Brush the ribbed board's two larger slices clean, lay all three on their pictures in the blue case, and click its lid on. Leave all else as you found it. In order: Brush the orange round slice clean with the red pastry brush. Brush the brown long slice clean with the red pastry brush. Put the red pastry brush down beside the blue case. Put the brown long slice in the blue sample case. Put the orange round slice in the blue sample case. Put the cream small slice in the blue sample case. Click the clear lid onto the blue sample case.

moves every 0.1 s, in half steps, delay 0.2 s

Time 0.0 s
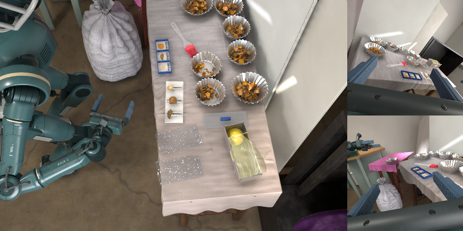C564 R453831429527507596596494473110e368833348 L439814561594507467471471409110e327854563

hold
B500498498
B502494494
B503489488
B505483482
B506478476
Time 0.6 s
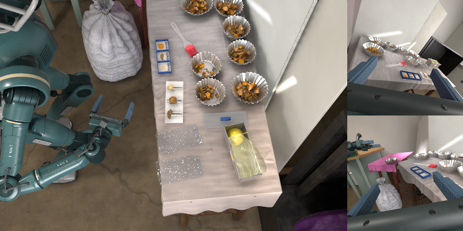C564 R453831426529507596596494472110e368833347 L440814558594507466470471409110e329854562

B507473472
B507470468
B508466464
B509465462
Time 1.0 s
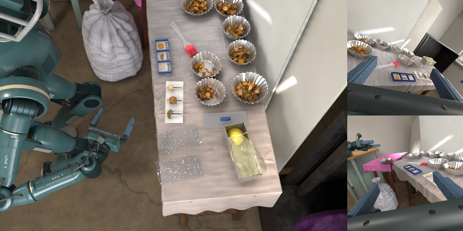C564 R454831410535507593593494465110e364833338 L451814543591507459463471412110e339854555

B509463460
B509463460
B509463460
B509464462
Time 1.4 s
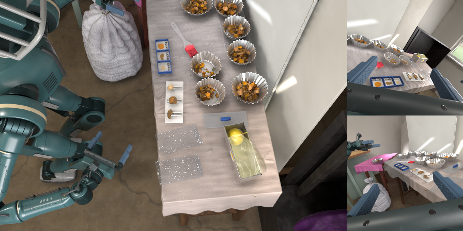C564 R453831385546507589589494455110e356833324 L465814518586507449453471417110e355854543

B508467464
B507471469
B507475473
B506479478
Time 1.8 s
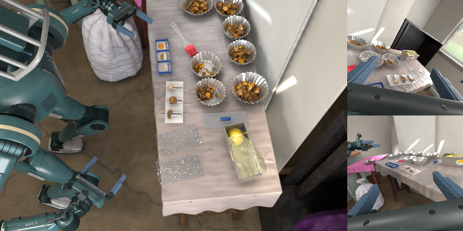C564 R450831361555507583583494445110e346833311 L477814491580507440444471422110e370854528

B504484482
B503490489
B501496495
hold
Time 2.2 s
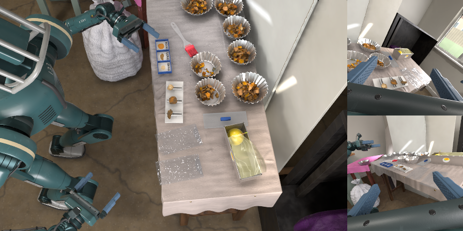C564 R447831348560507580580494440110e339833304 L481814476576507435440471426110e378854519

hold
hold
hold
hold
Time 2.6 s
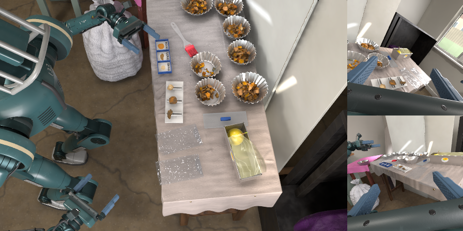C564 R447831347561507579580494440110e338833303 L482814475576507435439471426110e379854518

L521520515512508505492
L544540532527514510484
L554550539533518512500
L552548537531518512487
L552548537531518514500
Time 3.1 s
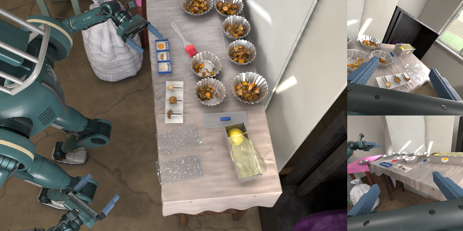C564 R447831347561507579580494440110e338833303 L486819479572516432437475427099e384851523

L552548539531518514492
L552550541533518512500
L552550539533518512493
L552548539533516512500
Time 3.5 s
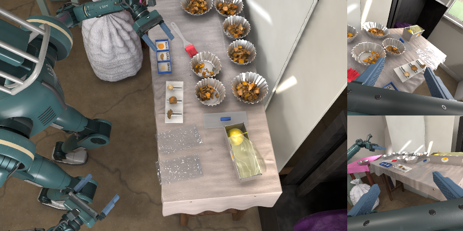C564 R447831347561507579580494440110e338833303 L499831488558541430428486432078e400837536

L552546539531516512492
L552550541531518512500
L553554543533518512495
L550560541531516512500
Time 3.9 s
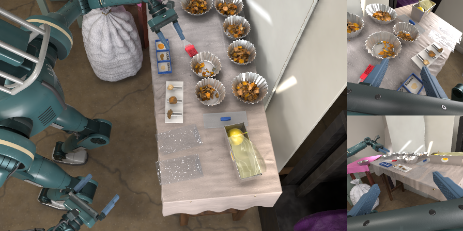C564 R447831347561507579580494440110e338833303 L509840495546560434421494439063e411827540

L550566537529514512500
L544574532523512509500
L533570524514508505500
L519548513508504504500
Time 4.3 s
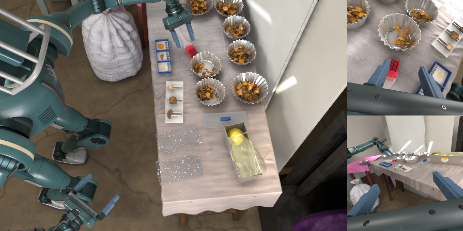C564 R447831347561507579580494440110e338833303 L519852505532577445415498448058e428823535

L508518504
hold
hold
L498508502
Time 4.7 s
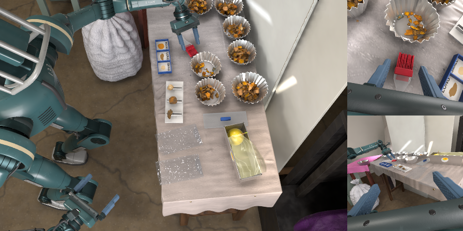C564 R447831347561507579580494440110e338833303 L524862509528581449413499451058e435825530

L494516506502500498494
L496524504
L498522502
L500518500
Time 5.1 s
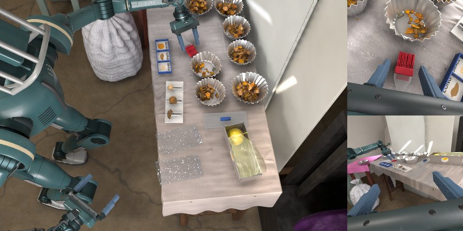C564 R447831347561507579580494440110e338833303 L524864509528582450413500451058e434826531

hold
hold
L500502500500498500460
L500502500500498500460
